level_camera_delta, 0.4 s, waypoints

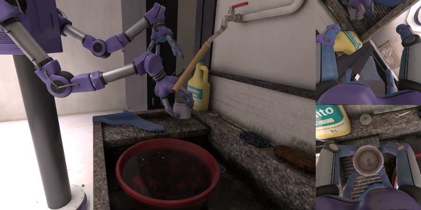R 119 290 864, 57 82 8, -47 41 -78, 90, tips 0 -54 178, 54 0 178, 0 55 178, -55 0 178. L 49 66 1095, 20 95 -25, -89 7 -44, 195, tips 0 110 179, 110 0 179, 0 -110 179, -110 0 179. Camera 519, 0 31 95, 100 0 0

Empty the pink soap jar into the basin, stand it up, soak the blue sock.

R492498502500498501485t500511497i484500496m500483495r517500496
